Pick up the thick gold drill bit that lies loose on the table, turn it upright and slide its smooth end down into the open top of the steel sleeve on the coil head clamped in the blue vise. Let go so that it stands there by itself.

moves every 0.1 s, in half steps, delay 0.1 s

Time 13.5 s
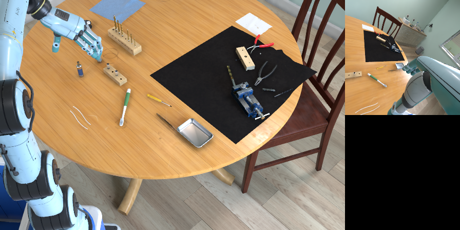C550 R421722505500600500600500495114t518487647i525624648m505625649r485625645l467623622e408665395

hold
Rm500498500
Ri497500500m500477498r500488501l500497501
Ri495500500m500448482r500451492l502474508
Ri494500499m502437454r502431465l507437495
Rm503456450r503443437l509429461
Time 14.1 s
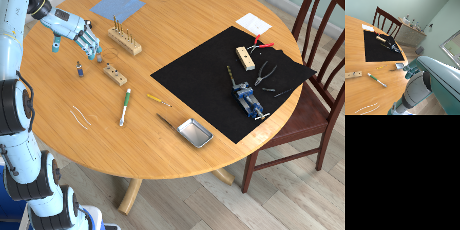C550 R421722505500600500600500495098t518487647i521623648m504582638r485589642l468605629e408665395

Ri498502499m502482466r503475446l506456446
R500500500l501489459
Rm500498492l500501485
Ri499500500m500500494r500500498l501501494
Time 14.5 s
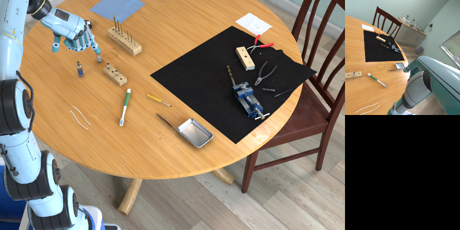C550 R421722505500600500600500495082t518487647i518621649m507552592r488548580l474546575e408665395

R517504507t500503501i500496500l501501496
R543508518t500507501i500493500
R575514533t500510501i500491500
R602520543t500511500i500491500
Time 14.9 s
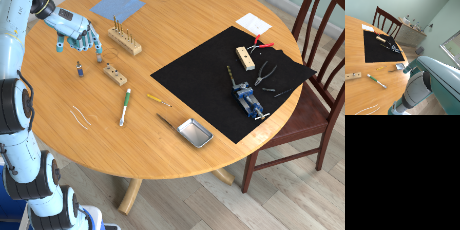C550 R427723507500600500600500495070t518494648i518613649m507552588r488548579l475546571e407665397

R619524551t500510500i500490500
R628526552499498498500t500510500i500489498
R630528553t500510500i500489492
R630528553499498496500t500510495i500490486
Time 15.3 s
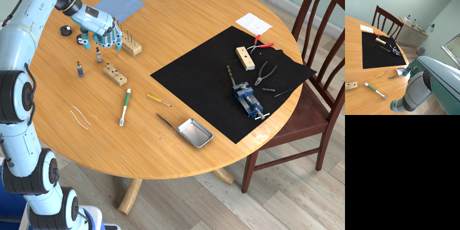C550 R443726515499600499600501496053t518506648i518600648m507552588r488548579l475546571e407665403

R631530555497498497500t500510488i501491484
R631532555t500509484i501492489
R631534555497496497500t501507486i502491495
R631536555497496497500t501508491i501491499
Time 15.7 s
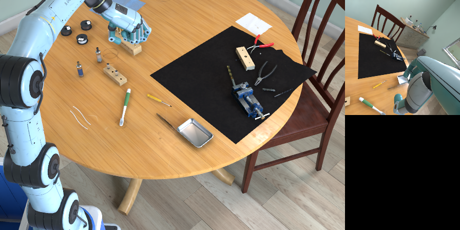C550 R464731524499600497600501497032t519520634i519587630m507552588r488548579l475546571e410666415

R630538553497496497500t501509496i501494500
R628540554495496497500t501510499i501495500
R628542554495494497500
R626544554494494495500t500502500
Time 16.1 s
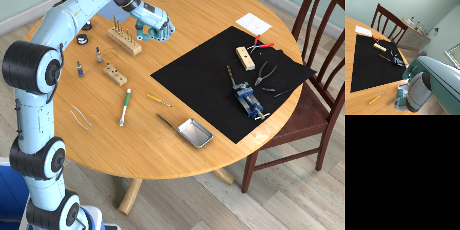C550 R484737533500600494600500499017t520531629i521579630m507552588r488548579l475546571e416669428

R626548554494494495500t500501500
R624550555492494496500t500502500
R624554553493494498500t500500499i500498499
R622558554492492496500t500503498i500494498m500500498r500500498l500500498
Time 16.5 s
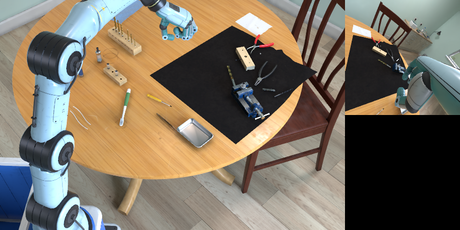C550 R507746543501599489600500503014t520533628i521577630m507552588r488548579l475546571e429677446

R621562552492492496500t500500499i499499500m501500500r500499500l501500500
R619566552491492497500t501503499i500498499m500500499r500500499l500500499
R617572551491492497500t501500501i500503501m500500501r500500501l500500501
R612578550491492497500t500500501
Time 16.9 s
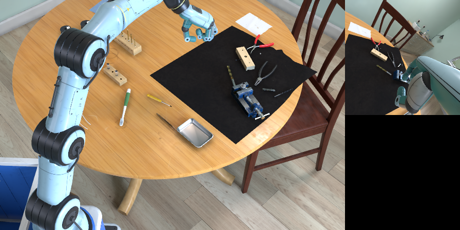C550 R523754550502599484600499507010t521535627i521575629m508552587r488548578l475546570e438684457

R607586548491490497500m500500501
R602592545491490497500
R593602542491492497500
R584610539492492496500
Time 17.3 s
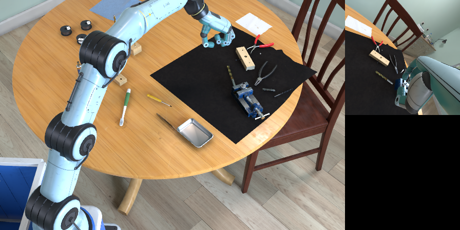C550 R541768558503598479599499512012t520535628i521577630m507552588r488548578l474546571e450696469

R568616531493494498500
R552616524495496497500
R535604516
R520588510499498498500
